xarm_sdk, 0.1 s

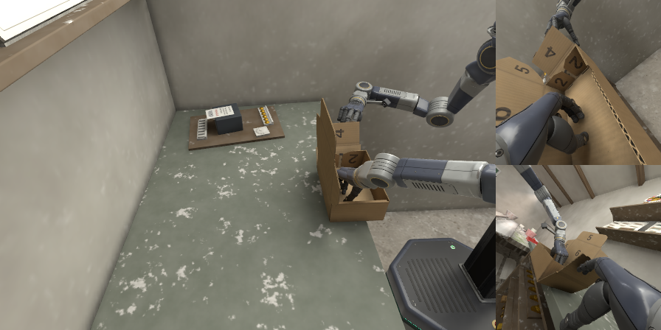R 487 -239 919, 35 66 -67, 31 59 74, 95, tips 15 -8 124, 23 100 126, 6 103 125, -10 40 66, -21 39 59. L 561 27 869, 24 0 -97, -11 99 -3, 24, tips 15 -27 124, 24 -66 125, 6 -66 125, -10 -40 67, -22 -39 59. Base. Camera 793 697 1575, 7 -77 -64, -100 -2 -9
right.set_servo_cartesian([487.1, -239.1, 918.7, 132.1, 0.0, 152.0])
right.set_gripper_position(839)
right.move_thumb(15.0, -8.5, 124.0)
right.move_index(23.4, 99.6, 126.0)
right.move_middle(6.0, 102.9, 125.5)
right.move_ring(-9.8, 40.1, 65.7)
right.move_little(-21.1, 39.4, 59.3)
left.set_servo_cartesian([561.0, 27.2, 869.3, -178.1, 13.8, -173.2])
left.set_gripper_position(215)
left.move_thumb(15.4, -27.0, 124.4)
left.move_index(23.7, -66.2, 125.3)
left.move_middle(6.4, -66.4, 125.4)
left.move_ring(-10.3, -40.3, 66.8)
left.move_little(-21.7, -39.0, 59.1)
base.move(0.0, 0.0, 0.0)

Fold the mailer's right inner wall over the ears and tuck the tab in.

right.set_servo_cartesian([496.0, -208.6, 934.5, 134.3, 0.1, 160.0])
right.set_gripper_position(502)
right.move_thumb(16.0, 21.5, 128.0)
right.move_index(22.4, 85.6, 128.0)
right.move_middle(6.0, 86.9, 125.5)
right.move_ring(-9.8, 40.1, 62.7)
right.move_little(-21.1, 39.4, 57.3)
left.set_servo_cartesian([560.5, 27.4, 859.7, -179.1, 13.8, -173.5])
left.set_gripper_position(285)
left.move_thumb(15.7, -26.4, 124.3)
left.move_index(25.9, -82.8, 127.8)
left.move_middle(5.9, -66.7, 125.4)
left.move_ring(-10.4, -40.4, 66.6)
left.move_little(-21.5, -39.0, 59.1)
